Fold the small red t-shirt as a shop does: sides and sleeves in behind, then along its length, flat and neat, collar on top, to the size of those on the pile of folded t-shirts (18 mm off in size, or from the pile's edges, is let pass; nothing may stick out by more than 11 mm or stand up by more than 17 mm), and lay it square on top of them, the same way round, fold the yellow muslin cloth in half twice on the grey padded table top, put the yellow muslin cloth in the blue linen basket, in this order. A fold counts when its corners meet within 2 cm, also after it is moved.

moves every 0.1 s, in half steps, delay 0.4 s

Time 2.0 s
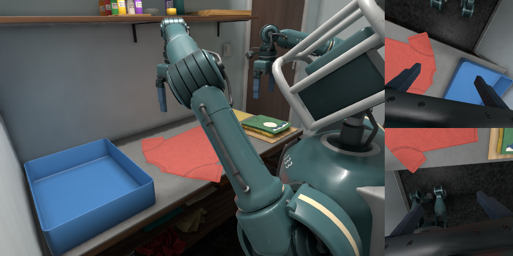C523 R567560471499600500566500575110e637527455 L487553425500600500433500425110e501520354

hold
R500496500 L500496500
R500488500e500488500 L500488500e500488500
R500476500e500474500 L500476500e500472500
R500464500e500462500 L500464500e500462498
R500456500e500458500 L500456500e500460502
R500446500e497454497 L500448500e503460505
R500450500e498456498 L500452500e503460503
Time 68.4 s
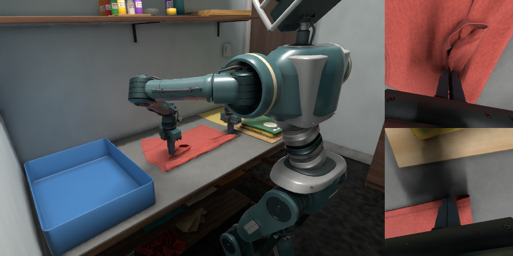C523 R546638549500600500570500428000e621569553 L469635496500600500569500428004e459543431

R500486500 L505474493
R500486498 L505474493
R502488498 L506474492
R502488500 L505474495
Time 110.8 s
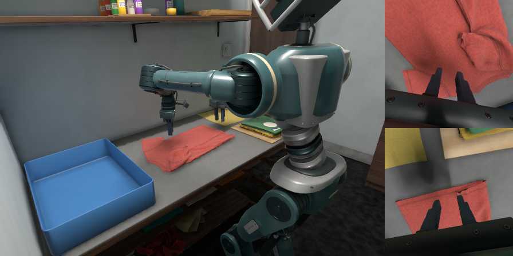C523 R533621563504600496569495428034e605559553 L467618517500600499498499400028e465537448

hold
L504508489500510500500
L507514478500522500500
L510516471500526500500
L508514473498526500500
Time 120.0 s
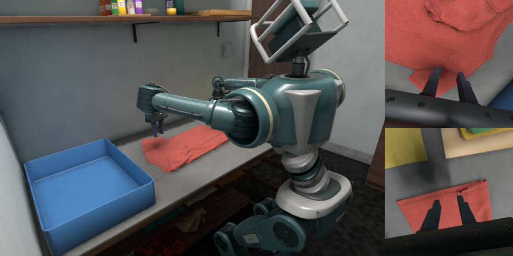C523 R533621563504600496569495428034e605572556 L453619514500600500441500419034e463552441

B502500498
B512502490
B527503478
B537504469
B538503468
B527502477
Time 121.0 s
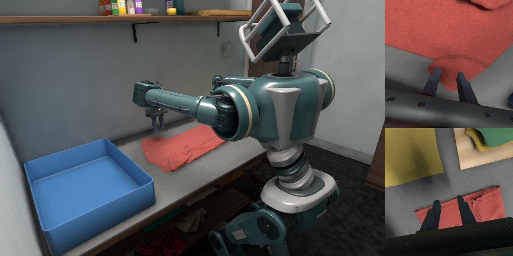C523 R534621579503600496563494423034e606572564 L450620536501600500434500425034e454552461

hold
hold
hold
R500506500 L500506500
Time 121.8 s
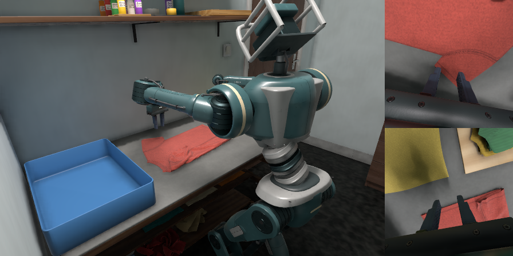C523 R534621581503600496562495422034e606572566 L450619540500600500433500426034e453552466

R500524500e500528500 L500524500e500528500
hold
hold
hold
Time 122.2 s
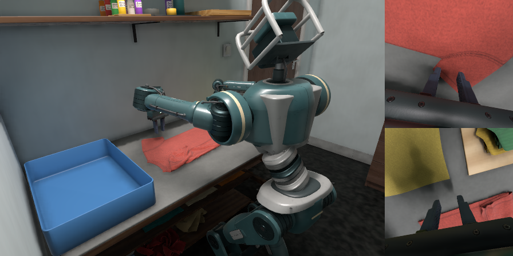C523 R534629581503600496562495422034e606579566 L450627540500600500433500426034e453559466

hold
hold
R496500501 L498502500500494500500
R492500502 L494502499500486500500
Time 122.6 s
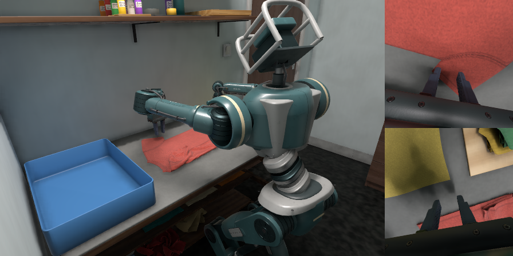C523 R534631581503600496562495422034e606582566 L450629540500600500433500426034e453562466

R490500502500498500500 L490502500500482500500
R488500503 L490502500500480500500
R486500503 L490502500500480500500
R486500503 L488502501500476500500
R485500506502498502500 L488502501498474500500
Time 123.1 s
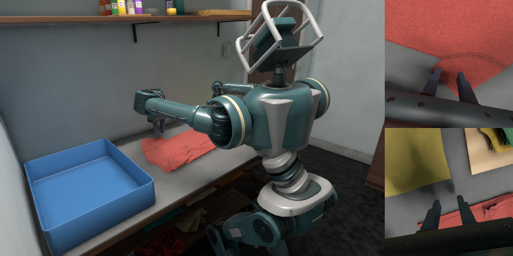C523 R533631581503600496562495422034e605582566 L449629540500600500438500421034e453562466

R485500506 L488502501498474500500
R484500504500498500500 L486502501500472500500
R482500504500498500500 L486502501500472500500
R481500504 L486502501500470500500
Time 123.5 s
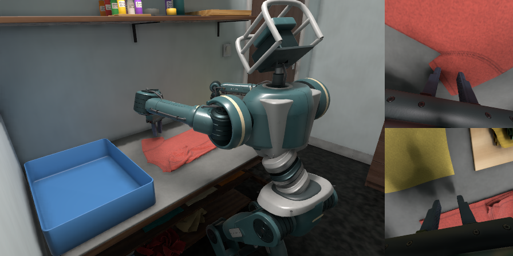C523 R530631582503600496563495422034e602582565 L447630540500600500453500412034e453563466

R483500506500498500500 L486502501500470500500
R481500504500496500500 L484502502500468500500
R481502504 L484504502500468500500
R481502504502498502500 L484502502500468500500
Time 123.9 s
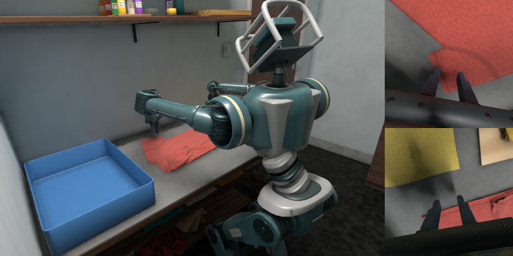C523 R527631583503600496564495423034e598582564 L444630540500600499472499404034e453563467

R481500506 L484502502500468500500
R481500504500498500500 L484502502500468500500
R482500504500498500500 L484502500498468500500
R482500504 L484502500498468500500
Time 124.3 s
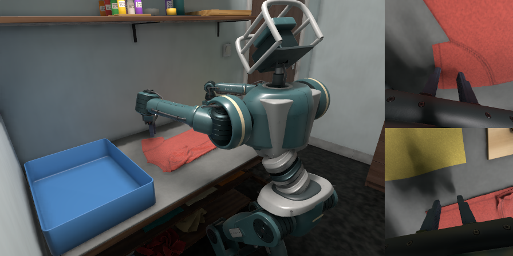C523 R522631584503600496565495425034e593581563 L440631541500600499497499400034e454564468

R483500506500498502500 L486502501500470500500
R482500504 L486504501500470500500
R482500504502498500503 L484504502500470500503
R482500504502498500500 L486502501500472500500
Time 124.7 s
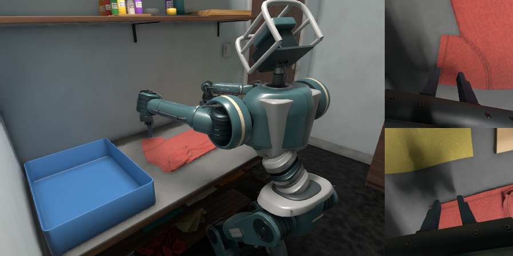C523 R518631585503600497567496425034e588580561 L437631541501600498522498402034e454565470

R482500504500498500500 L486500501500474500500
R485500506500498500500 L488502501500476500500
R486500503500498502500 L488502501500476500500
R488500503 L488502501500478500500
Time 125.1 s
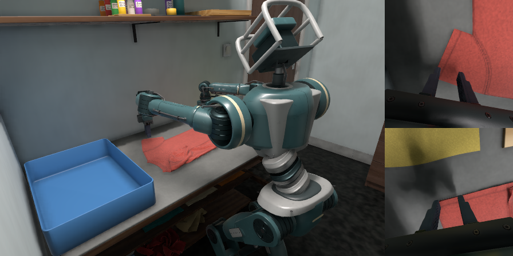C523 R514631586503600498568497427037e583580559 L433632541501600498544498410037e455566471

R488500503502498500500 L490502502500480500500
R489500505 L492502500500482500500
R490500502 L494500499498484500500
L496500501
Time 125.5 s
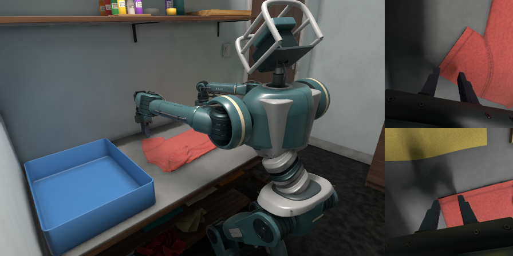C523 R511631587502600498569497427037e579579556 L431632541502600498560498420037e456567472

R498500500 L498500502500498500500
hold
L500500498
hold
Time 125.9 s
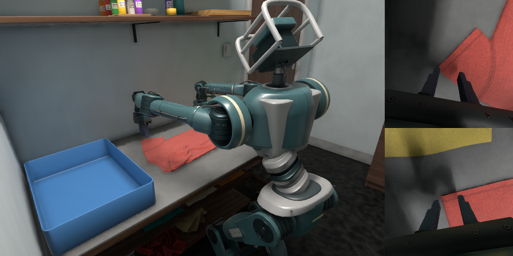C523 R509631587502600498569497428037e575578553 L429632542502600498569497428037e457568474

hold
R500504500 L496504501
R498508500 L492510502
R498510500 L490512502
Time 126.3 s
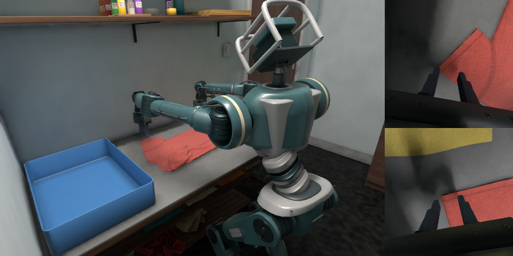C523 R509631588502600498569497428037e574578553 L429632541502600498570497428037e457568474

R498510500498498500500 L490510500
R498510500 L490510500
R498510498500500502500 L492512502
R498510500 L496512501
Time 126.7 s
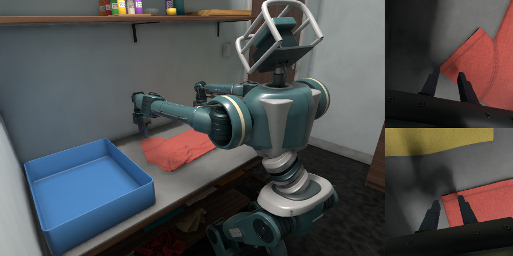C523 R509632588502600498569497428037e574578553 L428634542502600498570497428037e457569475

R500510502500500500500 L498510500
R500510500 L498510500
R500510498 L500510500
R500508500 L500510500
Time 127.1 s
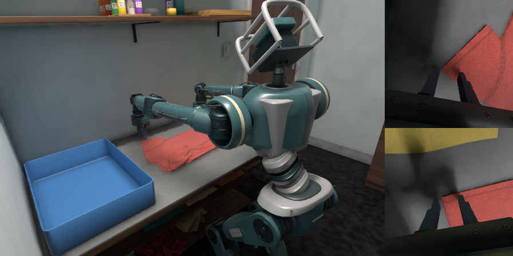C523 R508634588501600498570498428037e573579552 L426636542502600498570497428037e458571476

R500508500 L500508500
L500504500
R500502500
hold
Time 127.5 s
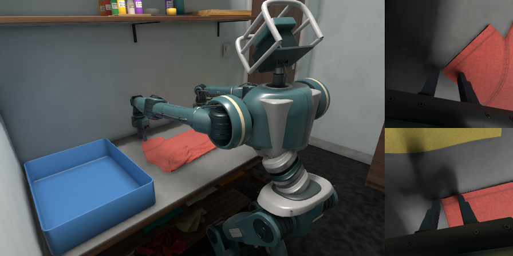C523 R508637588502600498570497428037e573580552 L426638542502600498570497428037e459572477

hold
R500502500 L500502500
R500504500 L500504500
R500506500 L500506500
R500506500 L500508500
R500506500 L500508500
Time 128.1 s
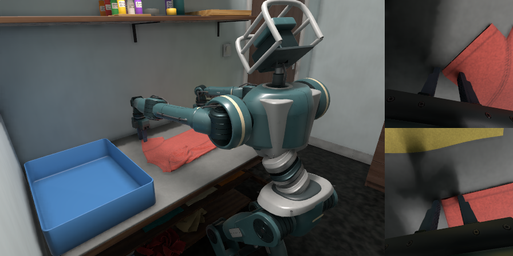C523 R508637588502600498570497428037e573581552 L426639542502600498570497428037e459573477

R500508500
R500508500 L500510500
R500508500
L500508500
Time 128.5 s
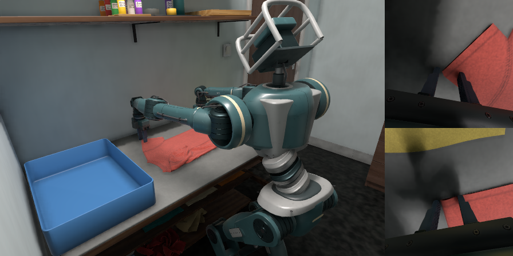C523 R508638588501600498570498428037e573581552 L426640542502600498570497428037e459573477

hold
L500510500
hold
L500508500
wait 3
L500510500
hold
hold
R500506500500500500496 L500510500500500500496
R502508498 L502510498
R502508500500500498495 L502508498500500500495
R502508498 L503508497498500500500
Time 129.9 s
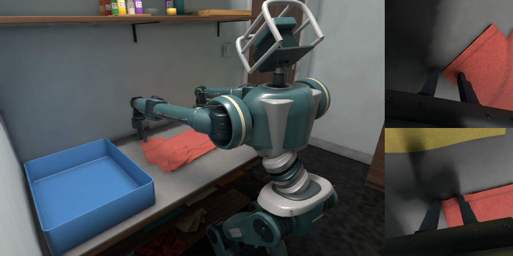C523 R508639588502600498570497428037e572582551 L426640542502600498570497428037e459573477

R502508500500500500496 L502510498498500500496
R502508498 L503510497
R502508498500500500496 L502508498500500500496
R503508497498500498500 L503508497
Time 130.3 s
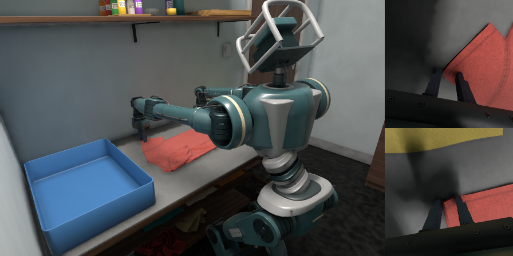C523 R509639587503600498570496428028e573582552 L426640541502600498570497428028e459573477

R502508498498500498496 L502510498498500498496
R503506497 L503508497
R502508498500500498496 L502508498498500498496
R503508497498500498500 L503508497
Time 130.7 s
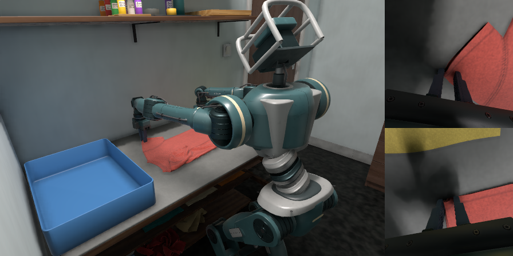C523 R509639586503600497570496429020e574582553 L427640541502600497570496428021e458573476

R503508497498500498497 L502510498498500498496
R503506497 L503508495
R503508497498500498495 L503508497498500498495
R503506497497500497495 L503508495
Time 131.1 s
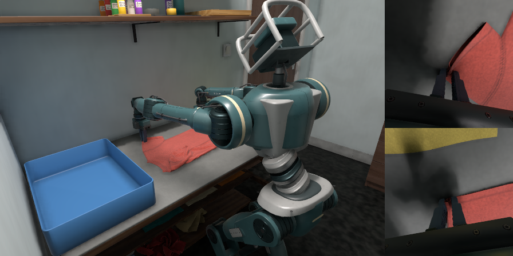C523 R510639586504600497570495429012e574582553 L428640540504600496569494428013e458573476

R503506497 L503508497
R503508497 L503508497
hold
R502506500
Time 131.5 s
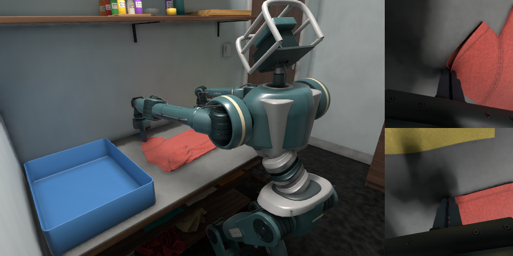C523 R511639585505600495570493429004e575582553 L428640539505600495569493428002e458573476

L502510498
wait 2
R502502500503502503500 L502494498502500500500
R502498500505502505500 L503476495505500503500
R502492498506502507500 L503464495505500505500
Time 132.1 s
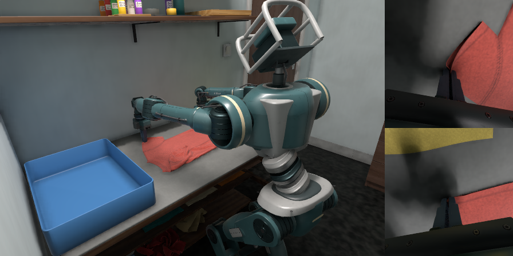C523 R511639585505600495570493429003e575582553 L429640539504600495569493428002e457572475

R502490498506500507500 L505462495505500505500
R504490499506500507500 L509464494507500505500
R503488497506500507500 L510464491508500506500
R503488495505500505500 L510464490506500507500
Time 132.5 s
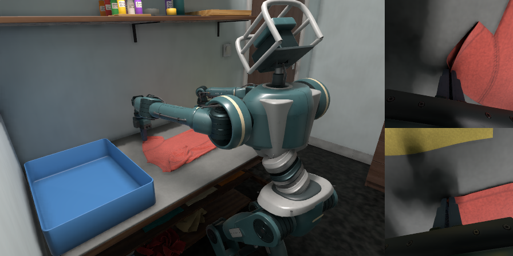C523 R511638585503600497569496428003e578582555 L429636539503600497569496428002e455570472

R503490497505500505500 L512466489505500505500
R503490497508500506500 L513468487505500505500
R503490495508500506500 L517468484505500505500
R505490495506500507500 L518470481505500505500
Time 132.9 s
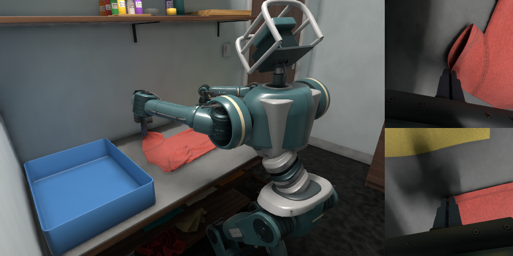C523 R512635584498600502569503428003e584582559 L431628537498600502569502428002e452564465

R507490494505500505500 L518472480507500505500
R506492492505500505500 L520474479508500506500
R506492492506500507500 L522474479506500507500
R506494492506500507500 L523476476505500505500
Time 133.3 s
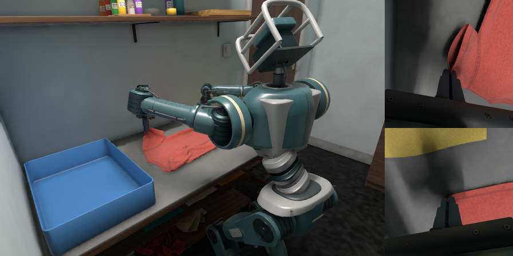C523 R513633583493600507569510428003e589582561 L434621533494600506569508428002e449559457

R508494492506500507500 L525478476505500505500
R508494492507500505500 L525478474505500505500
R508494492507500505500 L527480473505500505500
R506494492506500507500 L527484473507500505500e498492464
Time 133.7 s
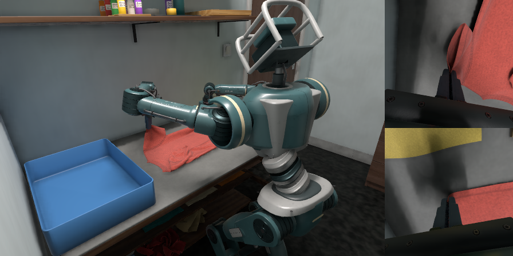C523 R514631581488599511568516429003e594582563 L439615529489599511569515429002e447556449

R508494492506500507500 L528486471505500505500e500490463
R508496490505500505500 L528488471505500505500
R508496490505500505500 L528490471506500507500
R508498492508500506500 L528492471506500507500
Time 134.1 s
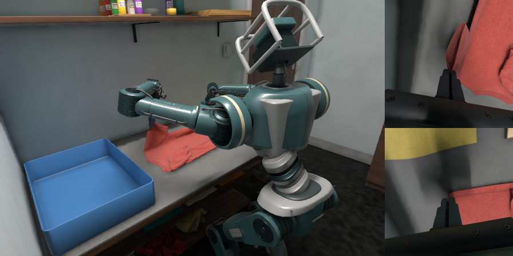C523 R516630580484597516567523430003e599582565 L444611523485598515568521430002e446555441

R510498491508500506500 L528494471505500505500
R510498490505500505500 L528498471505500505500
R508500490505500505500 L528500471505500505500
L516500482
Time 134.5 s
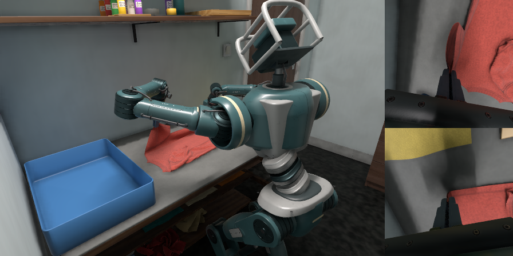C523 R518629578480596521566529431003e604582566 L451608516481596520567528431002e446553433

L505500495
hold
hold
hold
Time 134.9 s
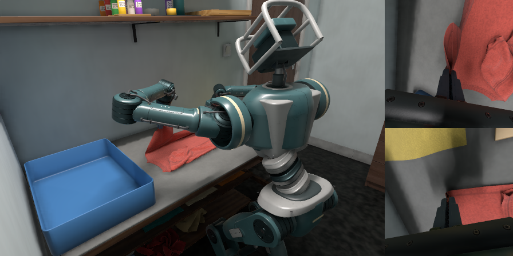C523 R520628575476594525565535432003e608583566 L456608510477594524566533432002e446555426

hold
hold
hold
hold
